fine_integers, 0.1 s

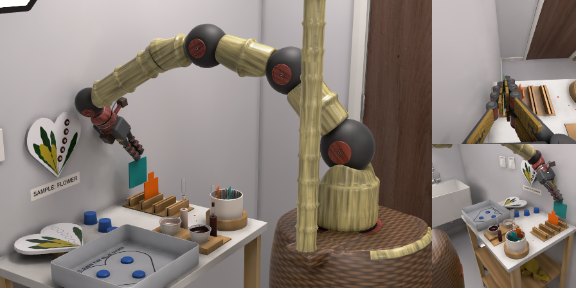R 778 131 171, 23 -67 -71, -95 -33 0, 2. Camera -980 1202 785, 75 -60 -28, -62 -79 0
77765,13125,17076,20797,-14810,8569,201

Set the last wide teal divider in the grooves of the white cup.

76514,12632,22178,20915,-14666,8604,0
